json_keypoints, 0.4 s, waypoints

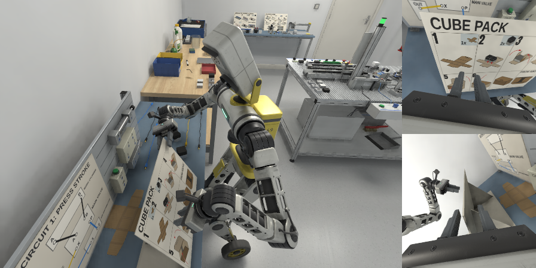R 387 48 240, 11 97 -21, 84 -20 -50, 40. L 360 375 216, 54 -29 -79, -48 -88 0, 24. Base. Camera 374 718 834, -17 -76 -62, -98 20 2
{"right": {"points": [374.7, -68.6, 265.6, 361.9, 54.1, 255.1, 412.7, 42.0, 225.0]}, "left": {"points": [295.5, 410.0, 310.8, 349.5, 355.8, 215.8, 370.4, 394.1, 215.9]}, "base": [0.0, 0.0, 0.000]}

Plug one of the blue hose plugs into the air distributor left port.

{"right": {"points": [374.2, -67.0, 265.2, 378.9, 51.5, 244.1, 396.0, 47.3, 234.1]}, "left": {"points": [294.8, 410.6, 310.2, 349.5, 355.7, 216.0, 370.4, 394.0, 215.9]}, "base": [0.1, 0.0, 0.000]}
